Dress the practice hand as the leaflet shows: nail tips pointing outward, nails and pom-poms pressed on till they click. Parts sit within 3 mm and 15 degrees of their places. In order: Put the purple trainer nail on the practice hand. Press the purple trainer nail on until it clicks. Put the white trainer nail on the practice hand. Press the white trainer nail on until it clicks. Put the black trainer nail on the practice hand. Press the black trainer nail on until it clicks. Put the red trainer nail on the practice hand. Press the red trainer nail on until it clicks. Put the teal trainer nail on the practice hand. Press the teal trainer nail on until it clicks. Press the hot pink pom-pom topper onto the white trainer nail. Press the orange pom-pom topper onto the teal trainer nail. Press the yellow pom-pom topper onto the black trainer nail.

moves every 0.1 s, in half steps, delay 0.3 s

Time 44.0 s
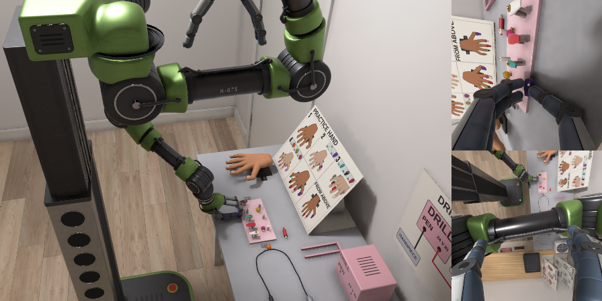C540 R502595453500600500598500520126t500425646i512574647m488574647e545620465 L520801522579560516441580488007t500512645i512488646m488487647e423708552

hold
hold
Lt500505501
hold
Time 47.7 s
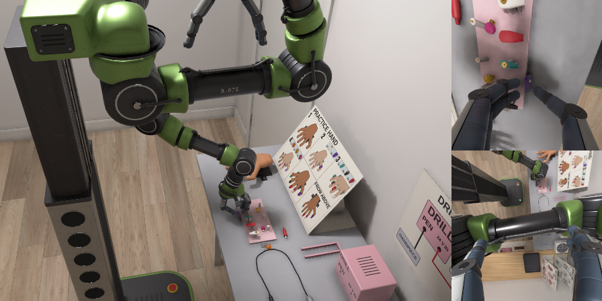C540 R502595453500600500598500520126t500425646i512574647m488574647e545620465 L521798522527596506406527481020t500519645i512482646m488482647e445708543

L497508500505500473500
L500508500502500486500
L504504501
L504502501
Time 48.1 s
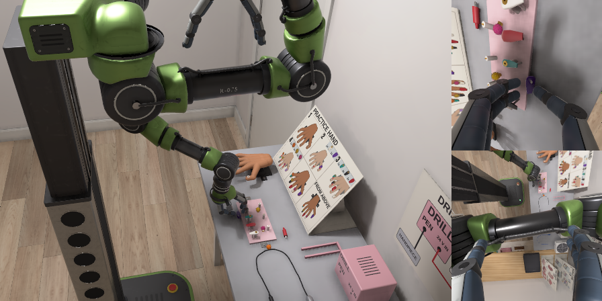C540 R502595453500600500598500520126t500425646i512574647m488574647e545620465 L521800523551585511416552483020t500519645i512482646m488482647e433708546

L506500502
L506500502t500501501
L506500502
L506500499t500502501
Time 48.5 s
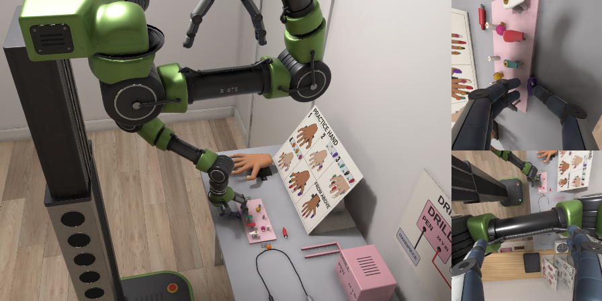C540 R502595453500600500598500520126t500425646i512574647m488574647e545620465 L522801523556582512420557483019t500518645i512482646m488482647e431708547

hold
L503500500
Lt500503501
hold
